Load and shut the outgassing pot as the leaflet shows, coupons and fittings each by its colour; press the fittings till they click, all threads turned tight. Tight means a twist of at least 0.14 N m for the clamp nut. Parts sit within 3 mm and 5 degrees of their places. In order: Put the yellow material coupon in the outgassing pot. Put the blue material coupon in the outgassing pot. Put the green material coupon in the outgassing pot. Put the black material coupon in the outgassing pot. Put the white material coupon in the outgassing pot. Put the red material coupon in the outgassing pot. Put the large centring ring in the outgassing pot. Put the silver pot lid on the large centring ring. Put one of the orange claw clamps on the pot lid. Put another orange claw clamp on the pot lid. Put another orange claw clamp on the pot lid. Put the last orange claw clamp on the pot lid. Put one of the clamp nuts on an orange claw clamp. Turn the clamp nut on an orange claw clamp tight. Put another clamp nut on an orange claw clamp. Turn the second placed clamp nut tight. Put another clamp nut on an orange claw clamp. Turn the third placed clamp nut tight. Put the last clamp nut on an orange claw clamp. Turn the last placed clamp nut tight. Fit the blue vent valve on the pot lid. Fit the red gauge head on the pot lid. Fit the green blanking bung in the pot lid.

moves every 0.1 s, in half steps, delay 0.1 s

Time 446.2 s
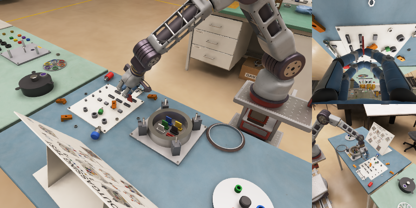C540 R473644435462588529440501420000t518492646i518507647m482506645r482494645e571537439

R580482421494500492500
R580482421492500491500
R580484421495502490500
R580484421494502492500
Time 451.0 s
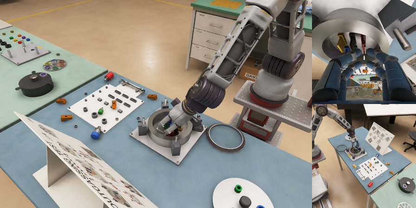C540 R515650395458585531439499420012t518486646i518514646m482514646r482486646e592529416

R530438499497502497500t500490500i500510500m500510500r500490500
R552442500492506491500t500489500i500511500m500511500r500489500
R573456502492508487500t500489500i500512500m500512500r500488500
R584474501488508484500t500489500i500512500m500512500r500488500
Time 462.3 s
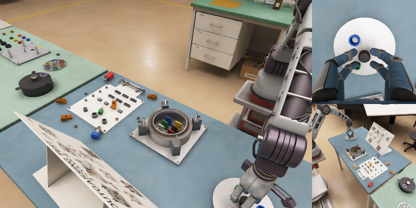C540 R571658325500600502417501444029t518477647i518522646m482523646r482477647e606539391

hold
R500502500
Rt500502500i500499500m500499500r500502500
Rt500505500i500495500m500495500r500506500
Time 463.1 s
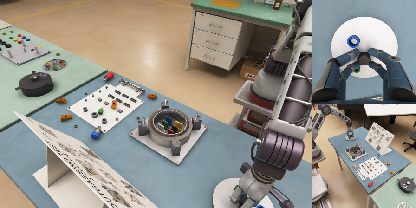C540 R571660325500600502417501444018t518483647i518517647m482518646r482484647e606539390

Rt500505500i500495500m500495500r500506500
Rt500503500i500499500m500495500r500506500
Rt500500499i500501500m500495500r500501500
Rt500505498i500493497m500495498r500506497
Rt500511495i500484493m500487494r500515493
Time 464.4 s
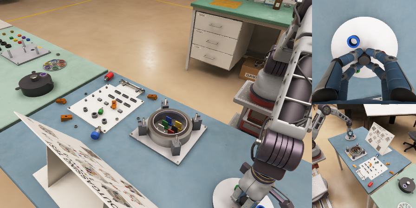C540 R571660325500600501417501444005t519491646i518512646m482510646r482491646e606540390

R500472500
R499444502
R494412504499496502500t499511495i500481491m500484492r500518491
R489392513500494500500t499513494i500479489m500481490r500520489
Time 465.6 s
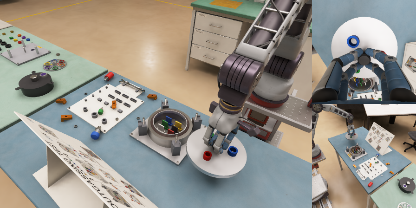C540 R549630357500600501427501432004t519491646i518511646m482509645r482492646e606523416

R432488602500486500500
R432488602502488501500
R432488600502488501500
R432490600500490500500
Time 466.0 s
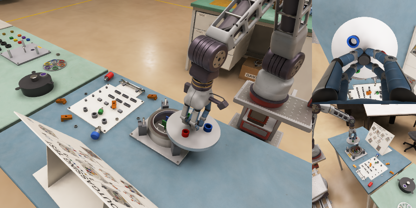C540 R532629382500600501435501424004t519491646i518511646m482509645r482492646e600521428

R434494596500490500500t498514493i501477488m501481490r501522488
R440500588502492501500
R458516560502494501500i501477488m501481490r501522488
R477528533i501477488m501481490r501522488
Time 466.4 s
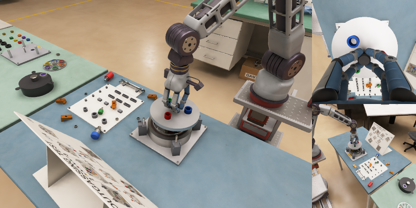C540 R520629399501600501440501420004t519491646i518511646m482509645r482492646e595521434

R492522512i501477488m501481490r501522488
Ri501477488m501481490r501522488
Ri501477488m502481490r501522488
Ri502477488m502481490r502522488
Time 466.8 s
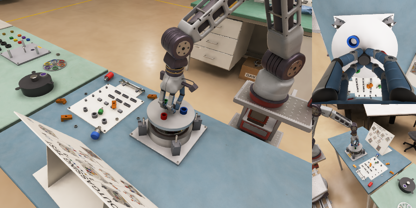C540 R518634401500600501440501420004t519491646i518511646m482509645r482492646e592523434

R501496498i502477488m502481490r502522488
R500508500501502498500i502477488m502481490r502522488
R500522500499504496500i502477488m502481490r502522488
R499530502i502477488m502481490r502522488
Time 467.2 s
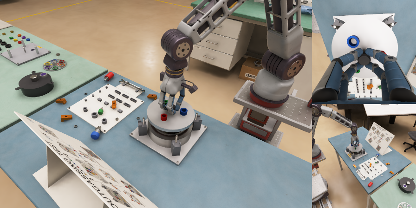C540 R518635401501600502440502420004t519491646i518511646m482509645r482492646e591523434

R502530501i502477488m502481490r502522488
R500522500i502477488m502481490r502522488
R500516500i502477488m502481490r502522489
R500512500i502477488m502481490r502522489
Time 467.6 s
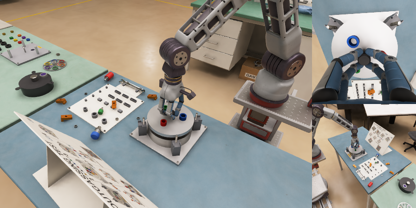C540 R518642401502600501439502421004t519491646i518511646m482509645r482492646e588526433

R502508501i502477488m502481490r502522489
R500502500i502477488m502481490r502522488
R500500500i502477488m502481490r502522488
Ri502477488m502481490r502522488
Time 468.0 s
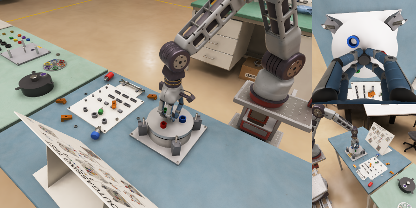C540 R518645401502600501439502421004t519491646i518511646m482509645r482492646e586526432

Ri502477488m502481490r502521488
Ri502477488m502481490r502521488
Ri502477487m502481490r502521488
Ri502477487m502481490r502521488
Ri502477487m502481490r502521488
R500496500i502477488m502481491r502521489
R502498501t498514493i502477488m502481491r502521489
Ri502477488m502481491r502521489
Ri502477488m502481490r502521489
R500498500i502477488m503481490r503521489
Ri503477488m503481490r503521489
R500494500i503477488m503481490r503521489
Ri503477488m503481490r503521489
Ri503477488m503481490r503521489
Ri503477488m503481490r503521489
R500500500t499509496i502485493m502488495r502513494
Rt500501499i500497499m500498499r500502499
Rt500499500i500501500m500501500r500499500
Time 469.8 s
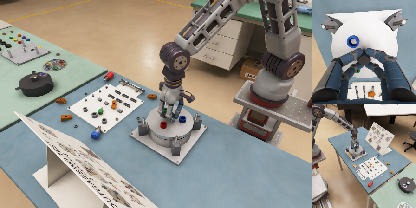C540 R519645401502600501439502421006t519490646i518512646m482510646r482491646e586527432

hold
Rt499500500i500501500
Rt499499500m500501500r500499500
Rt499496500i500504500m500504500r500496500
Rt499491500i500508500m500510500r500489500
Rt499489500i500511500m500512501r500486500
Rt500492500m500509501r500489500
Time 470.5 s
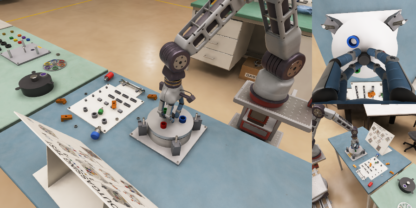C540 R519645401502600501439502421016t519484646i518517646m482515646r482486646e586527432

Rt500498500i500502500m500503500r500496500
Rm500499500r500501500
hold
hold
Ri500499500
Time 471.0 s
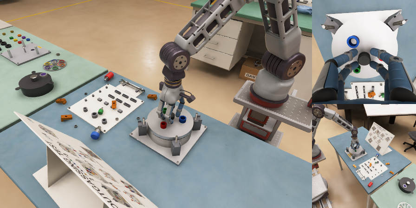C540 R519645401502600501439502421027t518478646i518522646m482521646r482479646e586527432

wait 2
R500480500
R499458504500506500500t500499500i500501500m500502500r500498500
R494452532503530503500
R489462561505560504500
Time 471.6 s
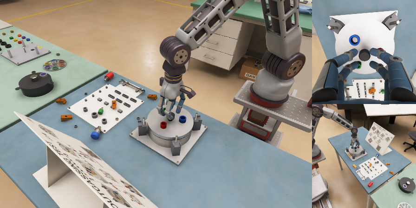C540 R518639402502600501435502424028t518478646i518522646m482522646r482478646e588525433

R488478582507582504500i500501500
R487498586509594505500
R489504580510600503500
R490506570510602501500
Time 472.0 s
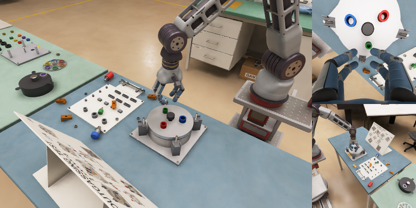C540 R515636420501600506403502477029t518477646i518523646m482523646r482477646e591522440

R493506563513600500500
R492506558511600497500
R491504554510602495500
R489508553511602493500
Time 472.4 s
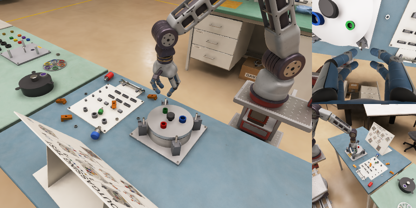C540 R514637434509599511414502551030t518477646i518523646m482523646r482477646e587524444

R485510552509600492500
R481516553507600492500
R478526556505600491500
R478538556503600490500
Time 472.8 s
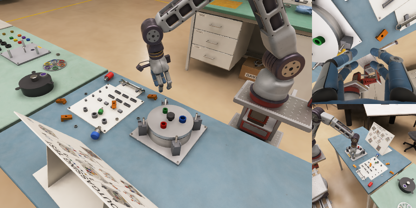C540 R511640445521598505473501596030t518477646i518523646m482523646r482477646e579529449

R478554550501594490500
R481566540499582491500
R488566525499550496500
R494552511500518500500
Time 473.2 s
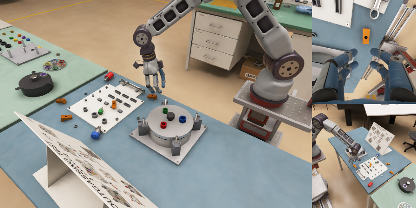C540 R506652454527596489537500593030t518477646i518523646m482523646r482477646e568537458

R499530502
hold
hold
R500500500
R500502500
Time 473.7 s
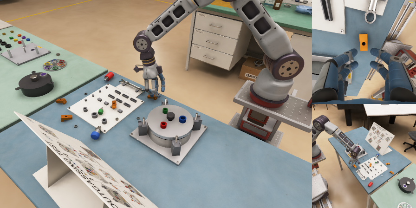C540 R506657455526596488540500592030t518477646i518523646m482523646r482477646e565540460

R500510500
R500520500
R500522500
R500520500
